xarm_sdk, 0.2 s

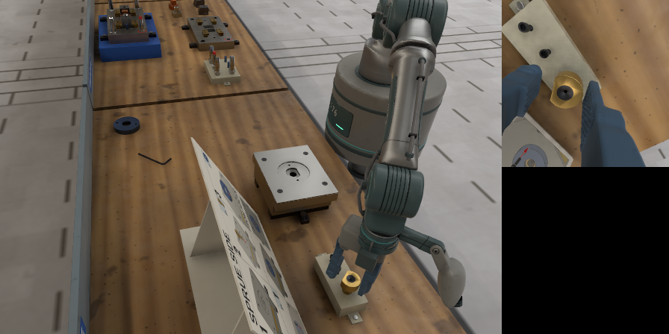R 443 618 917, -1 1 -100, -61 79 1, 49. Base. Camera 818 983 1584, -27 -73 -63, -95 31 4
arm.set_servo_cartesian([443.3, 618.0, 916.9, 179.3, -0.1, -142.4])
arm.set_gripper_position(463)
base.move(0.0, 0.0, 0.0)

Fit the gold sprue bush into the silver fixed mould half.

arm.set_servo_cartesian([444.7, 615.3, 916.2, 179.7, 0.1, -141.9])
arm.set_gripper_position(85)
base.move(0.0, -0.1, 0.0)
